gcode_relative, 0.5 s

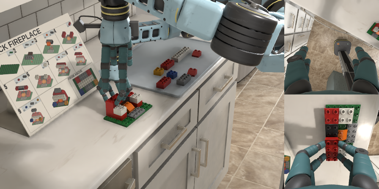R 528 -113 979, 0 1 -100, -88 47 0, 25, tips 19 -20 130, 19 21 130, -19 21 130, -19 -20 131. L 453 291 1274, 0 0 -100, 0 -100 0, 112, tips 19 66 131, 19 -66 131, -19 -66 131, -19 66 131. Base. Camera 315 1206 1726, 8 -87 -48, -100 -8 -1

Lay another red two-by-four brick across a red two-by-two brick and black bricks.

T1 G91 G1 X0.0 Y-0.5 Z10.2 A0.0 B0.0 C0.0 S42.9
T1 M100 (thumb) 0.0 -37.2 12.7
T1 M100 (index) 0.0 49.8 22.8
T1 M100 (middle) 0.0 49.9 22.1
T1 M100 (ring) 0.0 -52.2 23.1
